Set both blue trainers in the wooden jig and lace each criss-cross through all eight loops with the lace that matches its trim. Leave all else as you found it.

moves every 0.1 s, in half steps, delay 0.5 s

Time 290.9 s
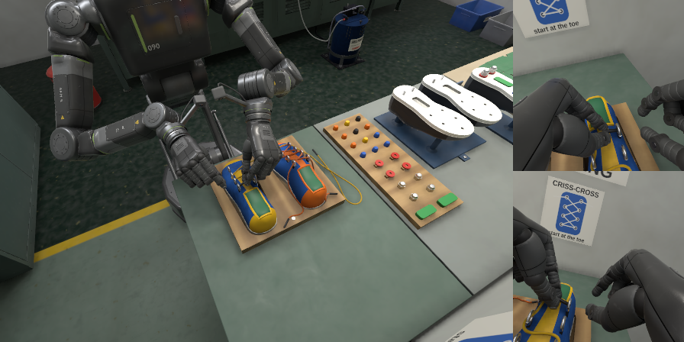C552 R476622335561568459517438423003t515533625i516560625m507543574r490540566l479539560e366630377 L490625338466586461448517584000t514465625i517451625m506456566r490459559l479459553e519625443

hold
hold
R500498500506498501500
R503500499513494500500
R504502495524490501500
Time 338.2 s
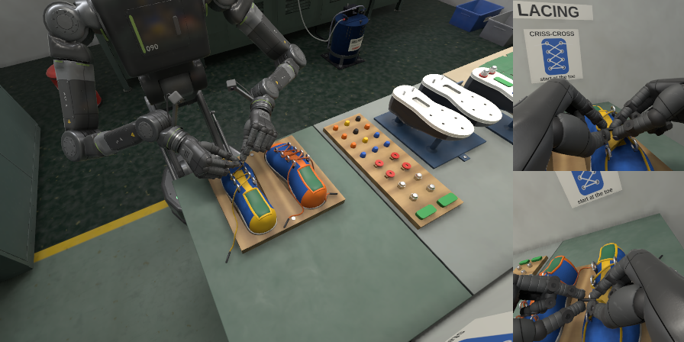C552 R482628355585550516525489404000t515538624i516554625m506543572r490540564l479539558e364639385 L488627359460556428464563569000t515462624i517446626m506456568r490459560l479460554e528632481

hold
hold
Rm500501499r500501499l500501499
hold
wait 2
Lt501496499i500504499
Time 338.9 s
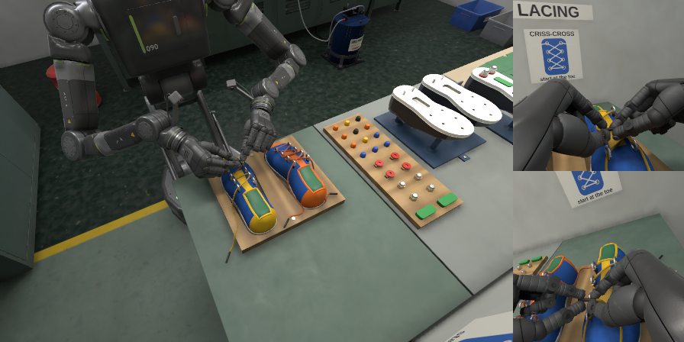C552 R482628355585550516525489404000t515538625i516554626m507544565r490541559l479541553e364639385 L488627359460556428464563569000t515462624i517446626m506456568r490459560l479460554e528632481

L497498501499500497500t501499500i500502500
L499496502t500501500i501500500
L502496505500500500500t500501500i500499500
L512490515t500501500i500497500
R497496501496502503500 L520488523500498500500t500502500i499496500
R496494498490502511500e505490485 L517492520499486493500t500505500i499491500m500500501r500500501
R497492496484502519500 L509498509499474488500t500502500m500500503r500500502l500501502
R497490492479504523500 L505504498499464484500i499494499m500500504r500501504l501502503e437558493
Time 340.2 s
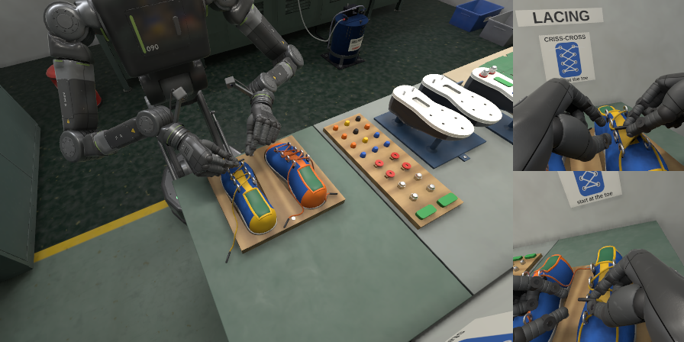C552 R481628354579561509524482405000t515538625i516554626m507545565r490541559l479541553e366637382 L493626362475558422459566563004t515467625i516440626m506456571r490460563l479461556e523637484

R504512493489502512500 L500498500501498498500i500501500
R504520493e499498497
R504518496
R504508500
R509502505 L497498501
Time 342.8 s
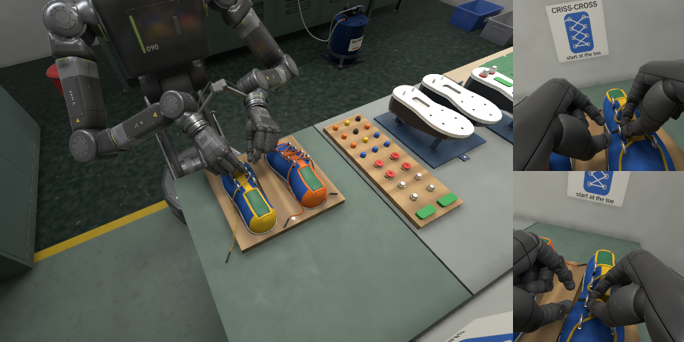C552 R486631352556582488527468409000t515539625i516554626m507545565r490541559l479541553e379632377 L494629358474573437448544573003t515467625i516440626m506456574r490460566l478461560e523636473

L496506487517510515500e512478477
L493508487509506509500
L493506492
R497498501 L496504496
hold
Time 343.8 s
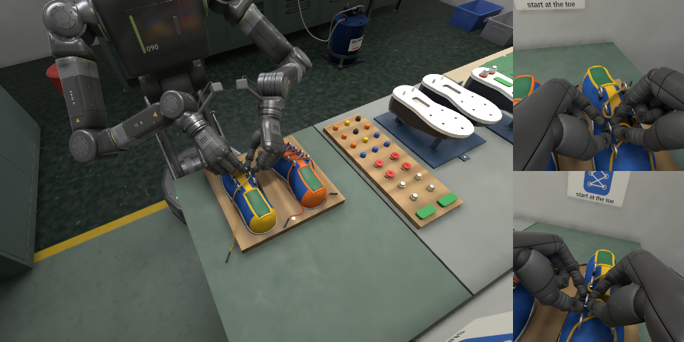C552 R486631352556582488527468409000t515538625i516554626m507545565r490541559l479541553e379632377 L492633353448577463453511588003t515467625i516441625m506456574r490460566l478461560e530626463

R497498501503500495500 L496498503496498498500i499498500
R497498501503500495500 L496498503496498498500
L497498501496498498500
hold
hold
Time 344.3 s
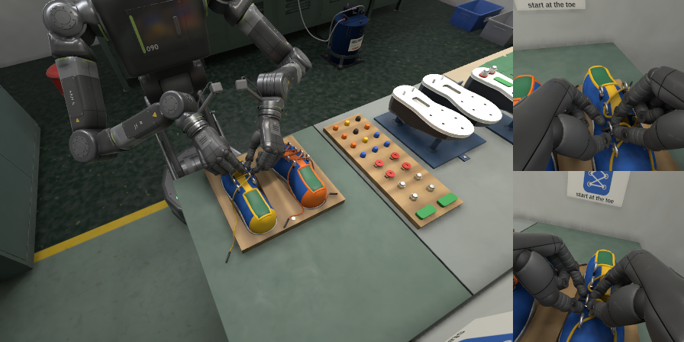C552 R486631351557581488527468409000t515539625i516554626m507545565r490541559l479541553e378632377 L492633353449577462453512587003t515467625i516440625m506456574r490460566l478461560e530627464

Lt500496500i500501501
Lt500494500i500504501
Lt500494499i500505500
Lt500494499i501508499
Lt500499499i501507499
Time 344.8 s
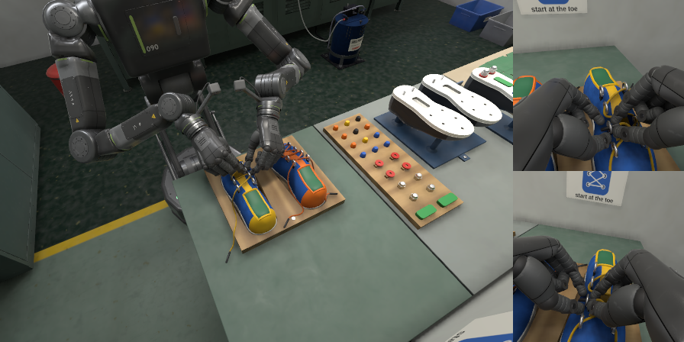C552 R486631351559580489526469409000t515539625i516554626m507545565r490541559l479541553e378632377 L492633353450576460452514587004t515466625i515439625m506456574r490460566l478461560e529628464

Lt501495498i501505498m500500499r500500499l501500499
Lt501492497i501506497m500500497r500500497l501500497
Lt501491498
Li501506498m500500497r500500497l501500497
Lt501493498m500500497r500500497
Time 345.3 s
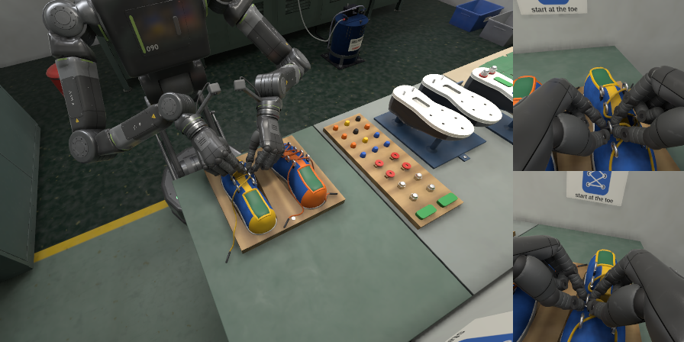C552 R486631351559580489526469409000t514539625i516554626m507545565r490541559l479541553e378632377 L492633353450576459452514587000t515462625i516445626m506456574r490460566l478461560e529628464

Lm500500497r500500497l500500498
hold
Lm500500497r500499498l500499498
hold
Rt501507498i501494498m500500501l500500501
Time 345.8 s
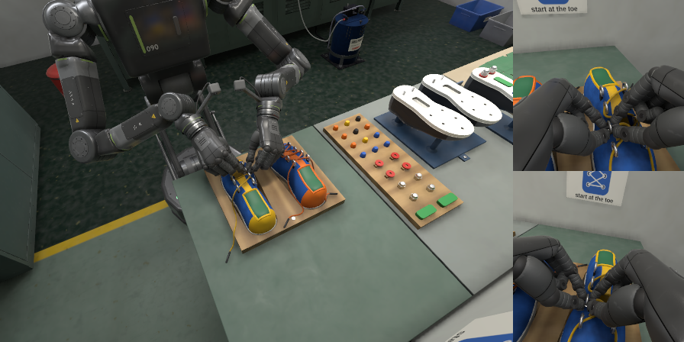C552 R486631351559580489526469409000t514539625i516554626m507545565r490541559l479541553e378632377 L492633353450576460452514587000t515460624i516445625m506456570r491460562l479461556e529628464

R497498501499498497500t501502499i500499499m500500502r500500502l501498502 Lm500500499r499499499l500499499
R497496501t501497500i500504500m500499507r500499504l500499503
R496496500500500500500t500495500i499506500m500500505l500499505
R490488502t500495500i499506500m500501504 L497498501501498498500
R481478502i499503500m500500502r500500502l501499503 L499498502500496496500
R479470503501500503500i500501500r500500502l500500501 L500498504503488481500
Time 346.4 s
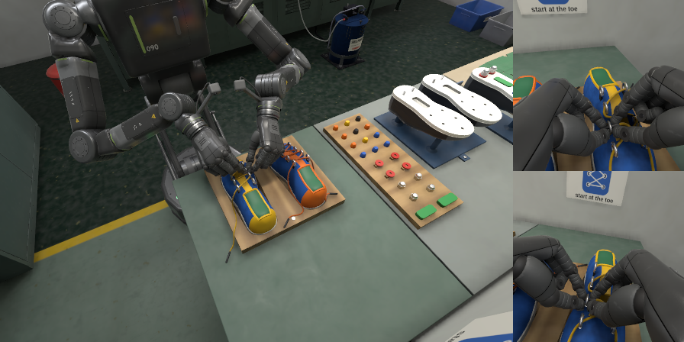C552 R486631352559580490526469409000t514538625i516554626m507544566r490541559l479541554e378633377 L492633353450576460452514587000t515461624i516445625m507456566r490459559l479460553e529628464

R486468502501500507500m500499501r500500502l500500501 L502498510507472459500
R501468503504502518500t501500500m500499501r500500502 L508492515506464452500
R520466505506502532500e571448466 L515490519503472463500
R530464506509502540500 L518492518499484475500
R534464508508502542500 L512490513491492482500
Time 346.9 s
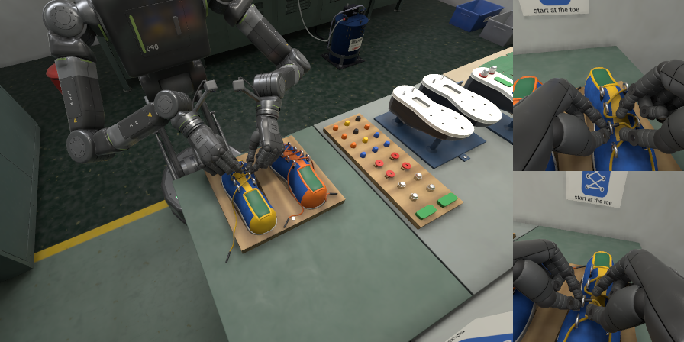C552 R483628352559580490526469409004t515533625i516560625m507544573r490540564l479539559e376632376 L492633354455579458450516585000t515460624i516445625m507456566r490459558l478459553e528628464

R525472508506502532500 L503484508486496484500
R513480505503500520500e538458488 L498480508482496482500
R502490501e509470487 L495480506480496481500
Re496480487 L493482505480496481500
R497498501 L496482504482498482500
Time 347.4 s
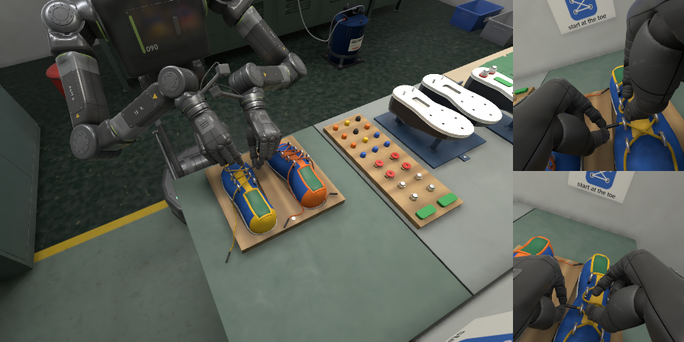C552 R487620353536593494531482407004t515533625i516560625m507543574r491540566l479539559e393619370 L497632357489588453440532574000t515460624i516445625m507456566r490459558l478459553e526630460

L497484505484498483500
L498484504485498486500
L498488504488498489500
L496492503492498494500
hold
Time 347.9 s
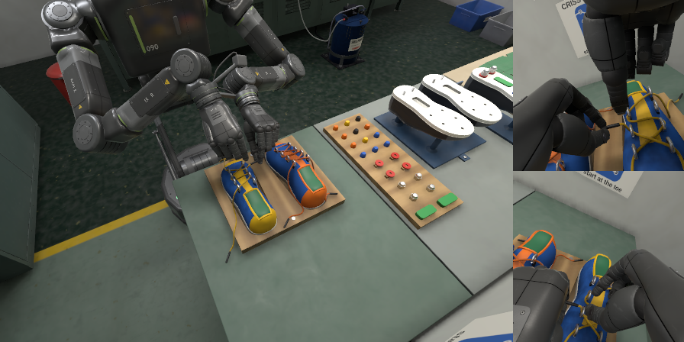C552 R488618353527596495533486407004t515533625i516560625m507543574r491540566l479539559e398612367 L497628358504579439445552565000t515460624i516445625m507456566r490459558l478459553e524632464

hold
hold
hold
hold
R496498500
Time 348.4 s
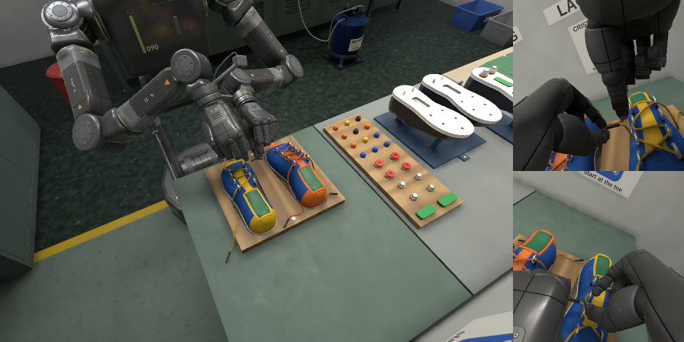C552 R488618353527596495533486407004t515533625i516560625m507543574r491540566l479539559e397612367 L498625358511573433448562559000t515460624i516445625m507456566r490459558l478459553e523634465

hold
hold
hold
R501502503501498498500
R505508503502496496500
R510518503502494496500
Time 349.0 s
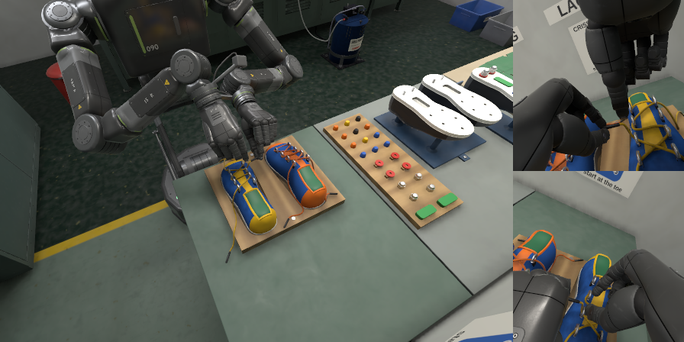C552 R488618353527596495533486407004t515533625i516560625m507543574r491540566l479539559e397612367 L498625358511573433448562559000t515460624i516445625m507456566r490459558l478459553e523634465

R514524503502494496500
R514524503
R512518504
R507510504
R503504504
hold
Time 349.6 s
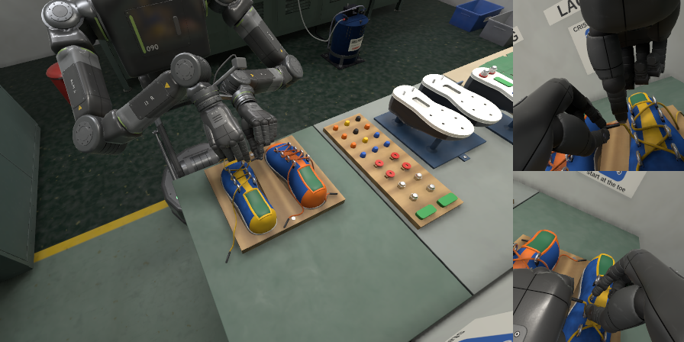C552 R490621353529596497535487407004t515533625i516560625m507543574r491540566l479539559e397614368 L498625358511573433448562559000t515460624i516445625m507456566r490459558l478459553e523634465

R499500502
hold
hold
hold
Rt500506500i501495500
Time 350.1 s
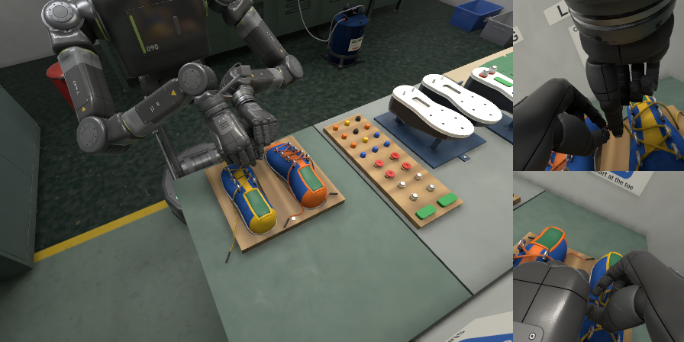C552 R493625354530595498536487408004t515533625i516560625m507543574r491540566l479539559e397616369 L498625358511573433448562559000t515460624i516445625m507456566r490459558l478459553e523634465

hold
Rt499505500i500495500
Rt499505500i500495500
Rt500501500i500497500
Rt501507498i501493498m500500499r500500499l500500499
Rt501511497i502490497m500500497r500500497l500500497
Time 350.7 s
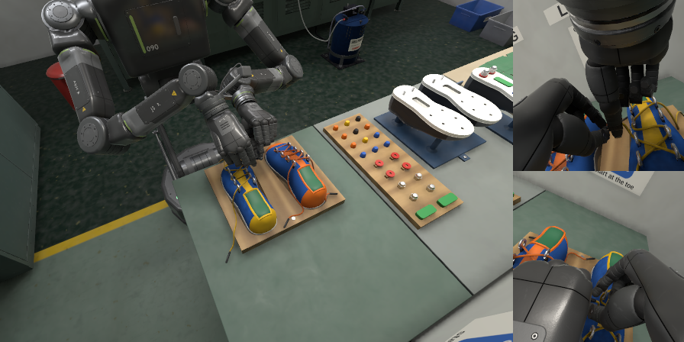C552 R493625354530595498536487408000t515537625i516557626m507543574r491540566l479539559e397616369 L498625358511573433448562559000t515460624i516445625m507456566r490459558l478459553e523634465

Rl501500497
Rt501510497m500500497r500500497
Rm500500497r500500497l501501498
Rm500500497l500500498
Rm500500497r499501498l500500498
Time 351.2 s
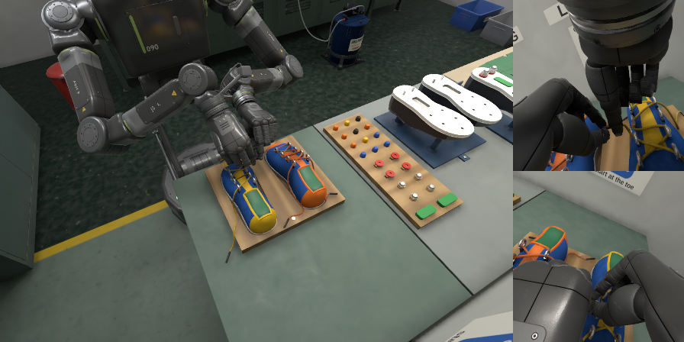C552 R493625354530595498536487408000t515539625i516554626m507543573r491540564l478539558e397616369 L498625358511573433448562559000t515460624i516445625m507456566r490459558l478459553e523634465

hold
Rm500501498r500501498l500501499
hold
hold
hold
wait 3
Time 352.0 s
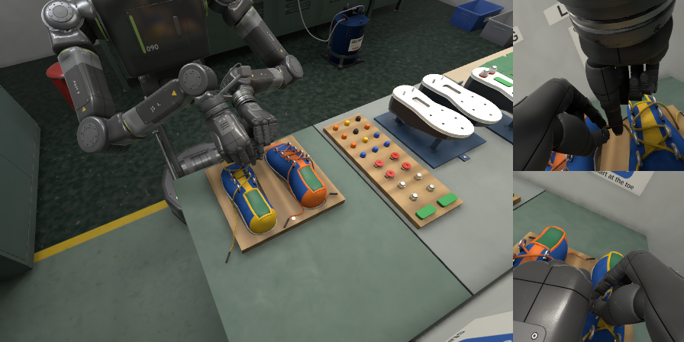C552 R493625354530595498536487408000t515539625i517554626m507544566r490541559l479541553e397616369 L498625358511573433448562559000t515460624i516445625m507456566r490459558l478459553e523634465

Ri501491497r499501499l500500499
Rt500506498i500494498m500500501r499500501l500500501
Rt500500499i499500499m500499505r500500503l501499504
Rt500495499i499505499m500499508r500499504l500499503
Rt500495499i499506499m500500506
Rt500495500i499506500r500500502l500500502 Lt502493498r500499500
Rt501498500i500503500r500500502
Rr500500502
Rr500500502l500500501
Rr500500502
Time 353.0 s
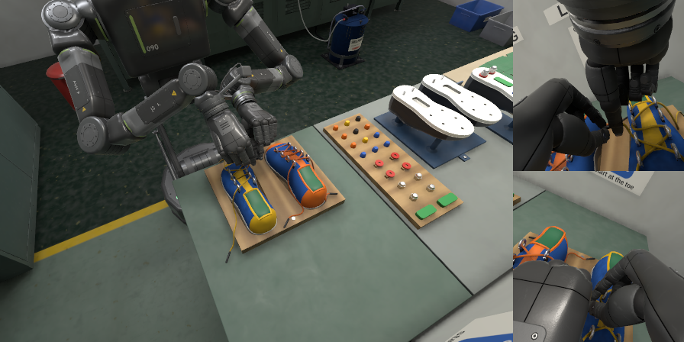C552 R493625354530595498536487408000t515536624i516557625m507543572r490541562l478540556e397616369 L498625358511573433448562559000t515460624i516445625m507456566r490459558l478459553e523634465

R497498501l501500501
R497500501
Rt500501500i500499500
Rt499504500i500496500
hold
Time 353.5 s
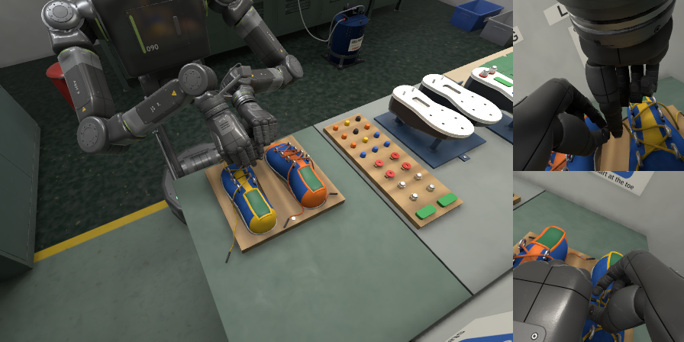C552 R493625354530595498536487408004t516533624i516561625m507544574r490541566l478540559e397616369 L498625358511573433448562559000t515460624i516445625m507456566r490458558l479459553e523634465

Rt500504500i500496500
Rt500504500i500496500
Rt500504500i500496500
Rt500500499i500499500
Rt501506498i501493498m500500499r500500499l500500499
Rt501508498i501492497m500500497r500500497l500500497
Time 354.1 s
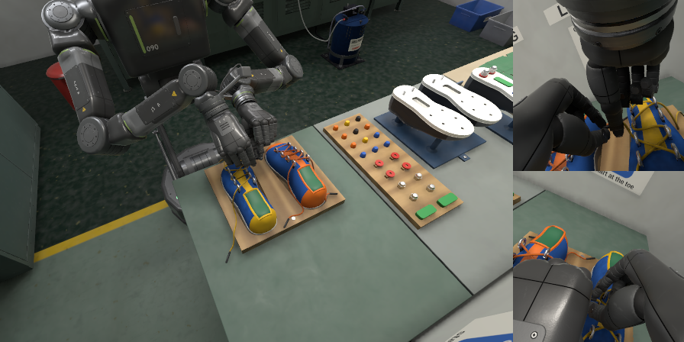C552 R493625354530595498536487408000t515537624i516557625m507544574r490541566l479540559e397616369 L498625358511573433448562559000t515460624i516445625m507456566r490458558l479459553e523634465

hold
Rm500500497r500500497l500500498
Rm500500497r500500497l500500498
Rm500500497l500501498
Rm500500497r500500497l501501498
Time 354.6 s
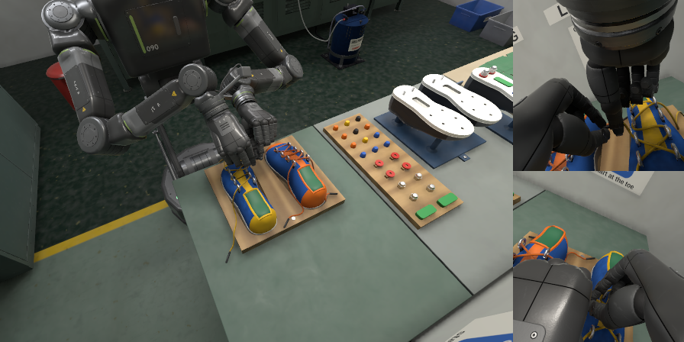C552 R493625354530595498536487408000t515539624i516554626m507544572r490541565l479540558e397616369 L498625358511573433448562559000t515460624i516445625m507456566r490458558l479459553e523634465

hold
hold
Rt501506498i501494498m500500499r500501499
Rt500502499i500498499m500500502r500500502l500500502
Rt500496500i499503500m500498504l501498503
Rt500494500i499505500m500498505r500499506l500499505
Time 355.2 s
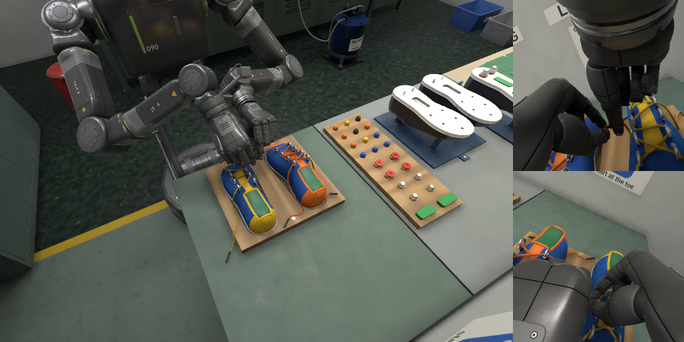C552 R493625354530595498536487408000t515539624i516555625m507544567r490541559l479541554e397616369 L498625358511573433448562559000t515460624i516445625m507456566r490458558l479459553e523634465

Ri499505500m500499504l500499504
Rr500501503l500500502
Rm499501502r500500502l500500501
Lt500493498
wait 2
R496488500e497490492 L500498500498506499500e514490507
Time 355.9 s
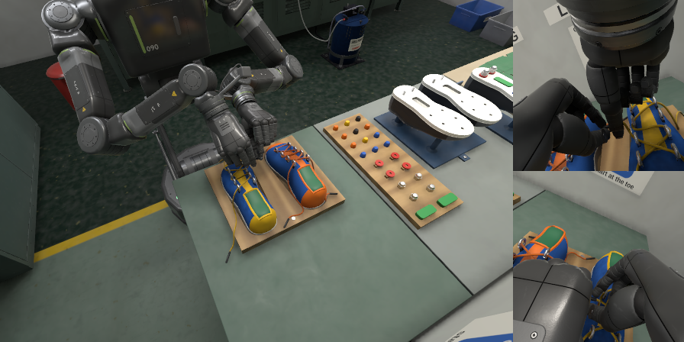C552 R493625354530595498536487408003t515533624i516560625m507542573r490540565l479539559e397616369 L498625358511573433448562559000t515460624i516445625m507456566r490458558l479459553e523634465

R491478500 L503498499498510499500
R479466496500504500500 L503498499498510499500
R471462495499510502500
R476472495
R487486498500504500500
hold
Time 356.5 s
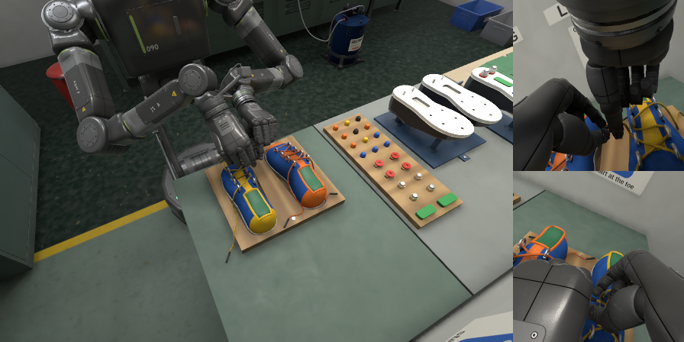C552 R492624354530595498536487408004t515533624i515561625m506543574r490540566l479539559e397614368 L498625358510573432450562560000t515460624i516445625m507456566r490458558l479459553e525632466

L499498502
hold
hold
R502504501
R506510501500498500500
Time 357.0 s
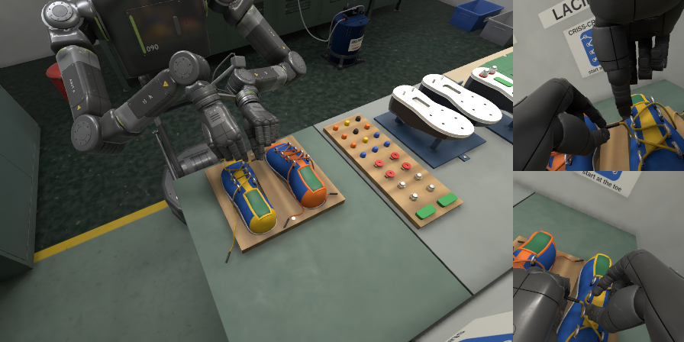C552 R488618353529596496532487406004t515533624i515561625m506543574r490540566l479539559e396613367 L498625358507572432452563561000t515460624i516445625m507456566r490458558l479459553e526632467

R513518505499496502500
R518522505
R516522504500498500500
R512518504
R507510504
R504504502
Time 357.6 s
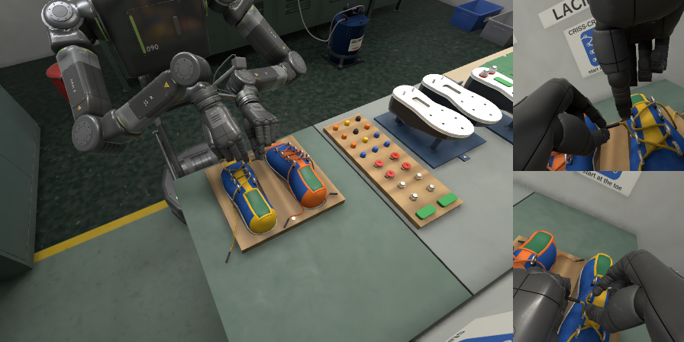C552 R489620353529596497533487406004t515533624i515561625m506543574r490540566l479539559e397613367 L498625358507572432452563561000t515460624i516445625m507456566r490458558l479459553e526632467

hold
R499498502
hold
hold
hold
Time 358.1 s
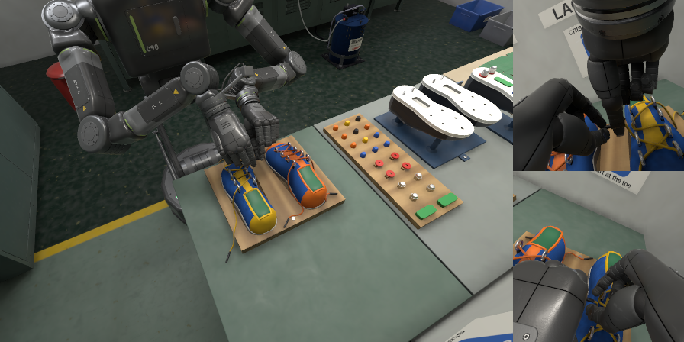C552 R493625354529596497534487407004t515533624i515561625m506543574r490540566l479539559e399615369 L498625358507573432452563561000t515460624i516445625m507456566r490458558l479459553e526632467

hold
R496496500t500503500i500497500
Rt500505500i500495500
Rt500505500
Rt500505500i501495500
Rt500505500i501495500
Rt500501500i500497500
Rt501508498i501492498m500500499r500500498l500500499
Rt501510497i501490497m501500497r500500497l500500497
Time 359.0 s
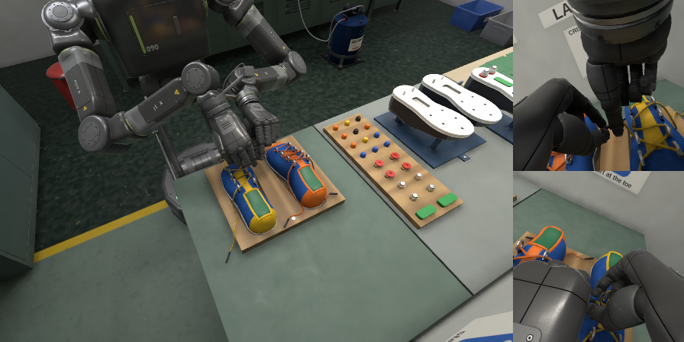C552 R493625354529596497534487407000t515536624i516557626m506543574r490540566l479539559e399615369 L498625358507572432452563561000t515460624i516445625m507456566r490458558l479459553e526632467

Rl501500497
Rt501510497m500500497r500500497
Rm500500497r500500497l501501498
Rm500500497l500500498
Rm500500497r500500497l500500498
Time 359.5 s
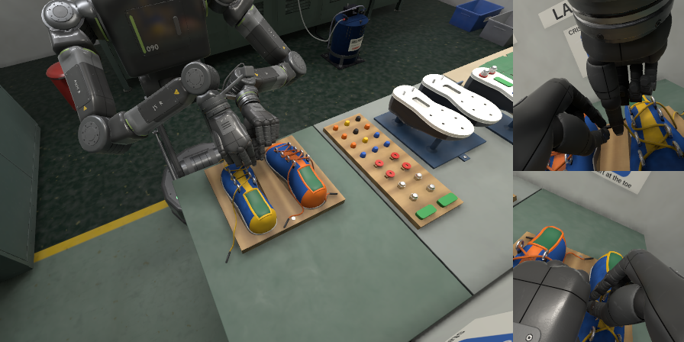C552 R493625354529596497534487407000t515538625i516554626m506543573r490540565l479539559e399615369 L498625358507573432452563561000t515460624i516445625m507456566r490458558l479459553e526632467

hold
hold
Rm500501499r499501499l500501499
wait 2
Rm500500499r500502499
hold
Rt501509497i501492497m500500501r500501500
Rt501504498i501497498m500500504r500500502l500500502
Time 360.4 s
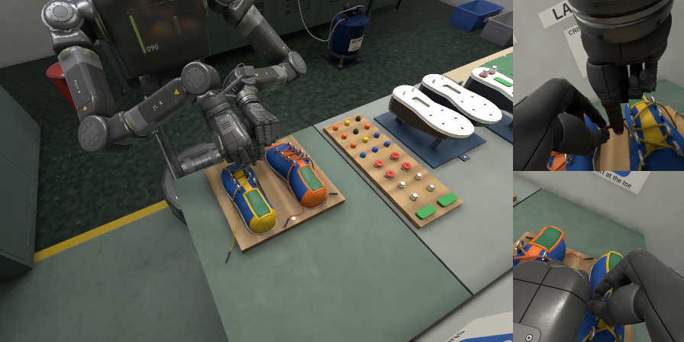C552 R493625354529596497534487407000t515538625i516554626m506544565r490541558l478541553e399615369 L498625358507573432452563561000t515460624i516445625m507456566r490458558l479459553e526632467

Rt501498499i500504499m500499507r500497504l501498503
Rt500495500i499506500m500499507r500499506l500499505
Rt500495500i499506500m500500502
Rm500500502r500501503l500500503
Rt500499500i500501500r500500502
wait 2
R497500501
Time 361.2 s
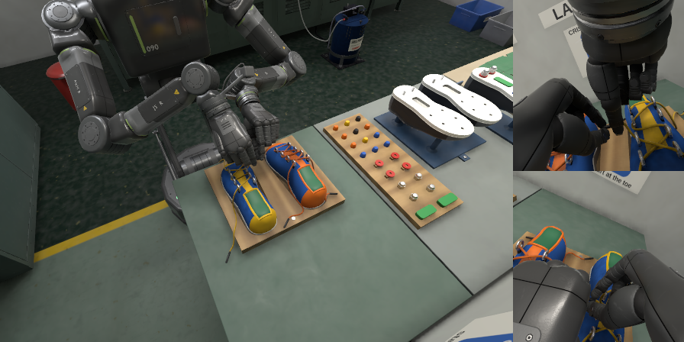C552 R493625354529596497534487407001t515535625i516558626m506543573r490540563l479539557e399615369 L498625358507572432452563561000t515460624i516445625m507456566r490458558l479459553e526632467

hold
R497500501
R497500501t500503500i500497500
Rt500506500i500495500
Rt500506500i500494500
Rt500506500i501494500
Ri501495500
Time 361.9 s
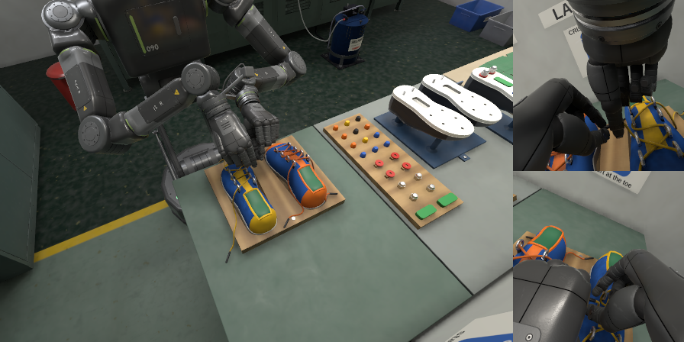C552 R493625354529596497534487407003t515533625i516560626m506543574r490540566l479539559e399615369 L498625358507572432452563561000t515460624i516445625m507456566r490458558l479459553e526632467

Rt501507498i501493498m500500499r500500499
Rt501510497i501490497m500500497r500500497l501500497
Lt502492497i501506498
Rm500500497r500500497
Rt501510497i502491497m500500497r500500497l500500498
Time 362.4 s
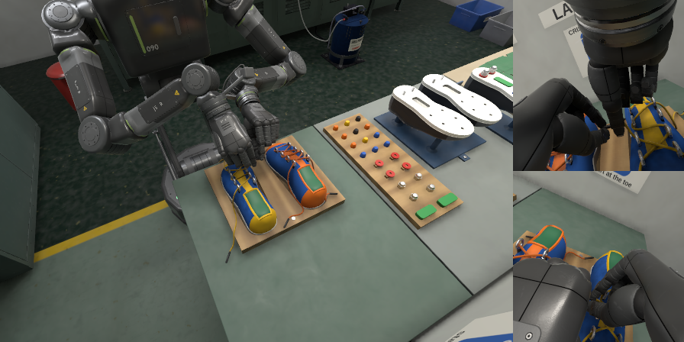C552 R493625354529596497534487407000t515538625i516555627m506543574r490540566l479539559e398615369 L498625358507572432452563561000t515460624i516445625m507456566r490458558l479459553e526632467

Rm500500497l500500498
Rm500500497r500500497l500501498
hold
Rm500501498r500501498l500501499
hold
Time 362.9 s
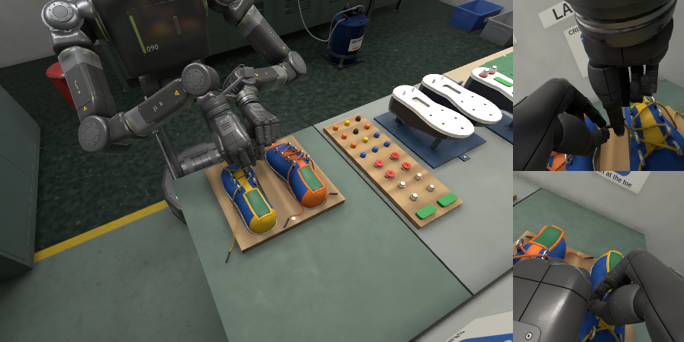C552 R493625354529596497534487407000t515539625i516553626m506543570r490540562l479539556e398615369 L498625358507573432452563561000t515460624i516444626m507456566r490458558l479459553e526632467

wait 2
Rt501509497r499501500l500500499
Rt501504498i500496498m500499502r500500502l500500501 Lt501493498
Rt501497499i499503499m500500506r500500504l500500503
Rt500494499i498507499m500499507r500499503l500499503
Rt500494500i499507500m500500506r500500502
Rm500500502r500500502l500500502
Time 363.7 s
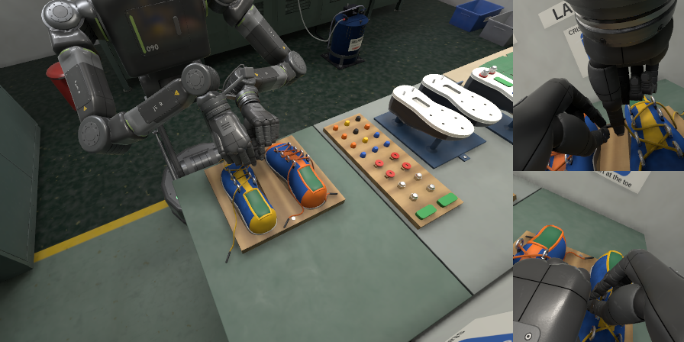C552 R493625354529596497534487407000t515539625i517554626m506544566r490541559l478540553e398615369 L498625358507573432452563561000t515460624i516444626m507456566r490458558l479459553e526632467

Rt500499500i500501500m500500501r500500502
Rr500500502l501500502
Rr500500502
hold
Rr500499501l500499501
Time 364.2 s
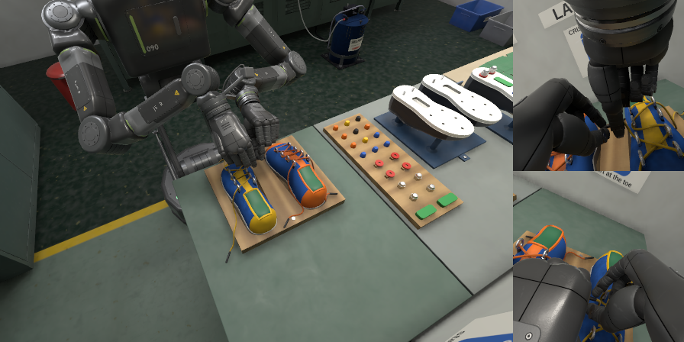C552 R493625354529596497534487407004t515533624i516560625m507544574r490541563l478540557e398615369 L498625358507572432452563561000t515460624i516444626m507456566r490458558l479459553e526632467

hold
R496490500 L497498501501502498500
R493478501 L499498502501506498500
R480466499501502498500
R469462495501504498500
R473472495499504497500
R485486499 L497498501501500498500
R495496502 L497498501
hold
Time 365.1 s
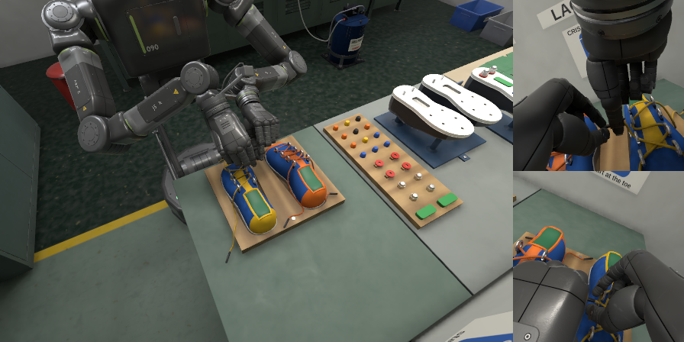C552 R492623354529596497534487407003t515533624i516560625m507543574r490540566l478539560e398614368 L498625358506573432454563563000t515460624i516444626m507456566r490458558l479459553e527631468

hold
R502502501
R508508502501498503500
R513516505500498504500e511496501
R518520505498498504500e512496504
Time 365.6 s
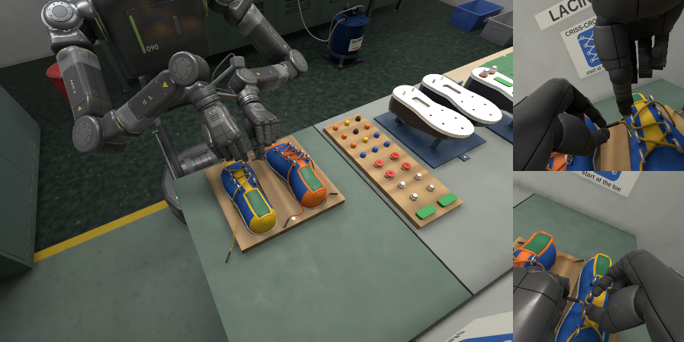C552 R488619353530595496532486406003t515533624i516560625m507543574r490540566l478539560e396614367 L498625358506573432454563563000t515460624i516444626m507456566r490458558l479459553e527631468

R518520505
R512516506 Lt500493498
R507512504500500500500
R504506502
hold
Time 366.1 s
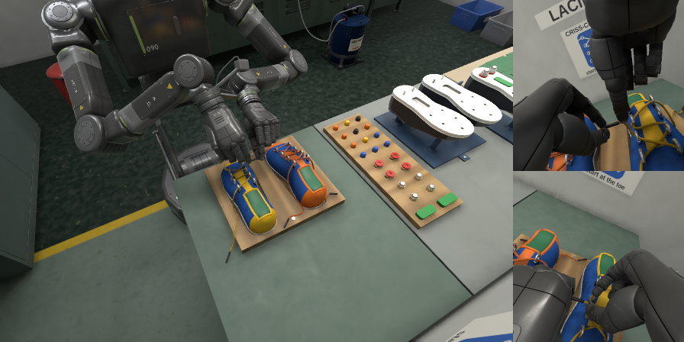C552 R491622353528596496533487407003t515533624i516560625m507543574r490540566l478539560e398613368 L498625358507573432454563563000t515460624i516444626m507456566r490458558l479459553e527631468

hold
hold
Rt500504500i500496500
hold
Rt500504500i500496500
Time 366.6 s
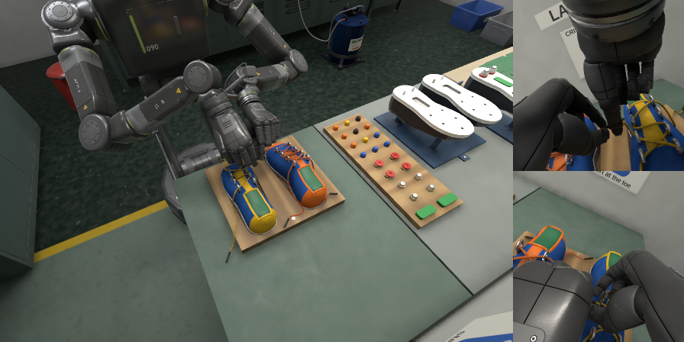C552 R494625354528596496533487407003t515533624i516560625m507543574r490540566l478539560e400614369 L498625358506573432454563563000t515460624i516444626m507456566r490458558l479459553e527631468

Rt500504500i500496500
Rt500504500i500496500
Rt501500500
Rt501504498i501496498m500500499r500500499l500501499
Rt501507497i501494497m500500497r500500497l501500497
Rt500508498i501494498l501501497
Rm500500497r500500497
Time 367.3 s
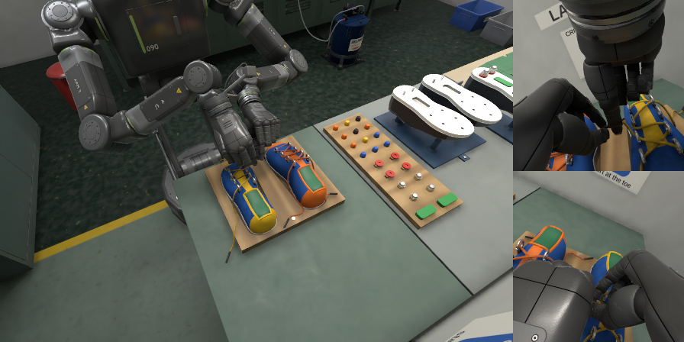C552 R494625354528596496533487407000t515537625i516555626m507543574r490540566l478539560e400614369 L498625358507573432454563563000t515460624i516444626m507456566r490458558l479459553e527631468

Rm500500497r500500497l500500498
Rt501507498m500500497r500500497l500500498
hold
Ri501493498m500500497r500501498l500501498
hold
